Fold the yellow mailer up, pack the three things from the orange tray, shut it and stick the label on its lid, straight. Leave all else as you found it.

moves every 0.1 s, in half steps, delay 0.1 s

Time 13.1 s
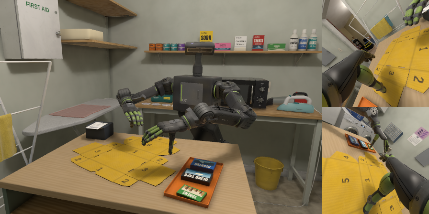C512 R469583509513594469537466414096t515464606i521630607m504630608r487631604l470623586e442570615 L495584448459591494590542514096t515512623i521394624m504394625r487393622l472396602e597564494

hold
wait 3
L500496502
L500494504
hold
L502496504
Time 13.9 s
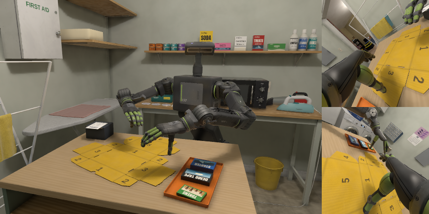C512 R469583509513594469537466414096t515464606i521630607m504630608r487631604l470623586e442570615 L495584448459591494590542514096t515512623i521394624m504394625r487393622l472396602e597564494

hold
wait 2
Lt500502500i500497499m500499500
Lt500508496i500490495m500494497r500497499l500499499
Lt500516491i500483489m500487492r500492495l499494496
Lt503520487i500480485m500480486r500482488l498487490
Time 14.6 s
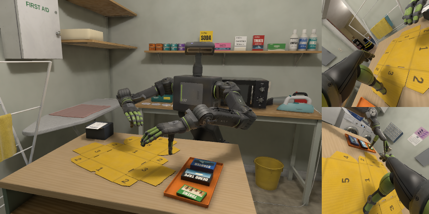C512 R469583509513594469537466414096t515464606i521630607m504630608r487631604l470623586e442570615 L495584448459591494590542514096t515523617i521383618m504385620r487388619l472393601e598564494

Lt500516487i500485487m500485488r500480486l498484486
Lt501510491i500491491r500486489l498485485
Lt498504495m500494495r500493494
Lm500496497r500497497l499494493
hold
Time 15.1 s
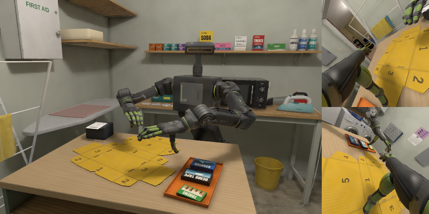C512 R469583509513594469537466414096t515464606i521630607m504630608r487631604l470623586e442570615 L495584448459591494590542514096t515536606i521371607m504370609r487370605l470378587e598564494

L502516502l499497497
L500544504500500502500
L500558504
L502554504l500499499
L504544502
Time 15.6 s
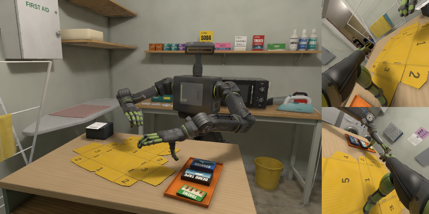C512 R469583509513594469537466414096t515464606i521630607m504630608r487631604l470623586e442570615 L495596449458591494590542514096t515536606i521370607m504370608r487369605l469375583e598570496

L506536501498502500500
L510526499
L518516496
L526508496
L532502495
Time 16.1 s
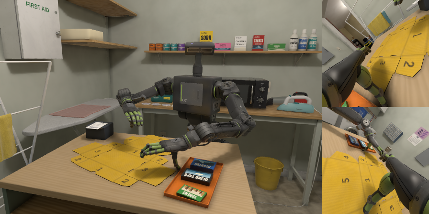C512 R469583509513594469537466414096t515464606i521630607m504630608r487631604l470623586e442570615 L499601448458590494590543513096t515536606i521370607m504370608r487369605l469375583e600574497

L535498491
L539498491t500501500
L541498490
L541498490
L535500491
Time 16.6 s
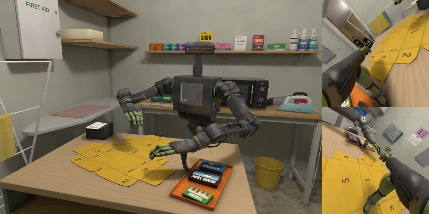C512 R469583509513594469537466414096t515464606i521630607m504630608r487631604l470623586e442570615 L510601444458591494590543513096t516536607i521370607m504370608r487369605l469375583e607574498

L530498493t499501499
L510488499t498501499
L485476507e494486495
L459464518t499501499
L446458525t501500500
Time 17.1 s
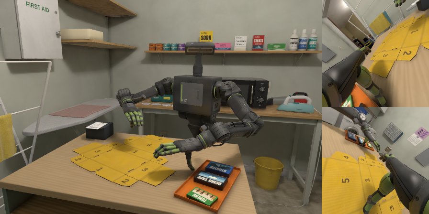C512 R469583509513594469537466414096t515464606i521630607m504630608r487631604l470623586e442571615 L509598445458590494590543513096t514537606i521370607m504370608r487369605l469375583e607572497

L435462532
L427468532
L423478535
L421486535
L421490537
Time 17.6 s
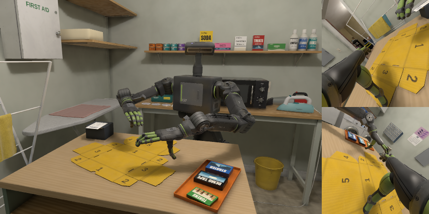C512 R469583509513594469537466414096t515464606i521630607m504630608r487631604l470623586e442570615 L489591453458591494590542513096t515537606i521370607m504370608r487369605l469375583e594569496

L421490537e438484503
L421488537
L421488535
L444492527
hold
